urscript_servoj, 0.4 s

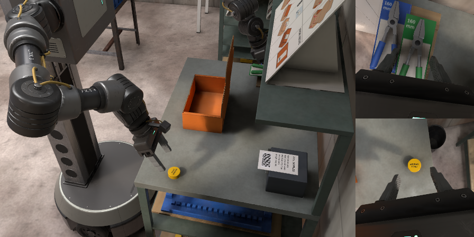R joints 94 61 -117 125 -54 -33 -37, 477 -367 896, 42 2 -91, 4 -100 0, 68. L joints 88 12 -118 53 -44 -7 -43, 771 199 881, 50 1 -87, 1 -100 0, 71. Torso joints 763. Base. Camera 734 -1055 1725, -21 71 -67, 97 25 -4
servoj([1.6356, 1.0673, -2.0483, 2.1801, -0.9402, -0.5695, -0.6442]) # right
rq_move(98) # right
servoj([1.5315, 0.2125, -2.0681, 0.9254, -0.7693, -0.1196, -0.7557]) # left
rq_move(90) # left
set_torso([0.763])
set_base([0.000, 0.000, 0.0000])

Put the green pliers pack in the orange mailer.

servoj([1.6350, 1.0682, -2.0486, 2.1803, -0.9393, -0.5704, -0.6454]) # right
servoj([1.6071, 0.4426, -2.0182, 1.4916, -0.8883, -0.3856, -0.5386]) # left
rq_move(115) # left
set_base([0.000, 0.000, -0.0001])
